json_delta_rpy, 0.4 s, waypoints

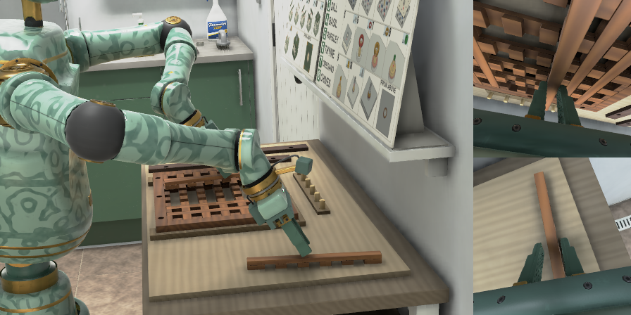R 552 -382 53, 49 -6 -87, -12 -99 0, 28. L 459 45 73, 53 -2 -85, 1 100 -2, 17. Base. Camera 300 -1679 606, 10 95 -28, 99 -12 -5

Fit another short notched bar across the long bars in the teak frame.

{"right": {"position": {"x": 0.0, "y": 0.2, "z": 0.1}}, "left": {"position": {"x": -2.0, "y": 0.1, "z": -8.4}, "rotation": {"roll": -0.9, "pitch": -0.2, "yaw": 0.0}, "grip": 0.00}, "base": {"forward": -0.1, "left": 0.0, "turn_left": 0.0}}
